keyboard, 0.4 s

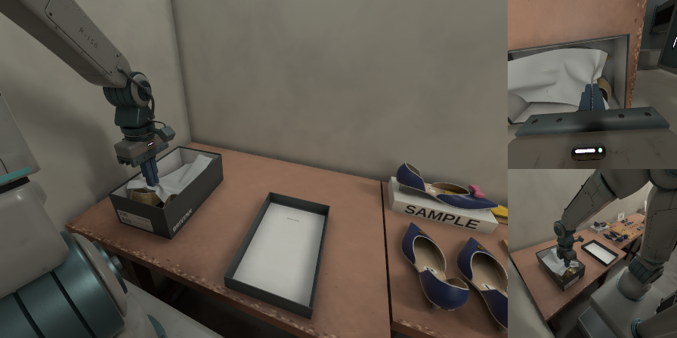R -255 336 487, 0 100 0, -38 0 -92, 2. Base. Camera 449, 0 52 85, 100 -1 0

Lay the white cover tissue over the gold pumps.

> a6 f6 s14 z24
